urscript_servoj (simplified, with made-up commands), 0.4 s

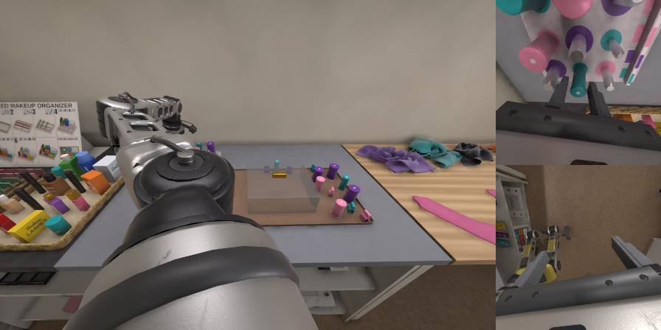R joints 17 136 2 97 138 -104 6, 281 -413 1223, 0 0 -100, 0 -100 0, 110. L joints 84 118 -102 48 89 -76 -101, -45 799 895, -22 14 -96, -54 -84 0, 34. Torso joints 384. Base. Head 71 36. Camera 68 83 1274, 26 77 -58, 95 -32 0
right: servoj([0.3039, 2.3800, 0.0275, 1.6857, 2.4093, -1.8085, 0.1014])
right: rq_move(0)
left: servoj([1.4672, 2.0560, -1.7838, 0.8396, 1.5477, -1.3215, -1.7596])
left: rq_move(177)
set_torso([0.384])
set_base([0.000, 0.000, 0.0000])
set_head([1.2432, 0.6207])

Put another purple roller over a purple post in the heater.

right: servoj([0.3045, 2.3789, 0.0264, 1.6855, 2.4083, -1.8086, 0.1006])
left: servoj([1.4367, 2.0652, -1.7347, 0.8511, 1.5422, -1.3458, -1.7602])
left: rq_move(166)
set_base([0.000, 0.000, -0.0005])
